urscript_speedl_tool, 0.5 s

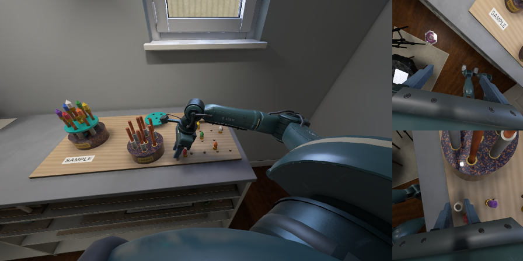R -82 429 370, -38 92 -7, -16 1 99, 31. L -542 193 95, 0 100 0, 85 0 52, 110. Base. Head -32 40. Camera 490, 0 65 76, 100 0 0

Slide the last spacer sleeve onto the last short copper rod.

speedl(in_tool([-0.013, 0.000, 0.031, 0.00, 0.00, 0.00]), a=5) # right
rq_move(182) # right
speedl(in_tool([0.000, 0.000, 0.000, 0.00, 0.00, 0.00]), a=5) # left
rq_move(0) # left
set_base([0.000, 0.000, 0.000])
set_head([0.00, 0.00])
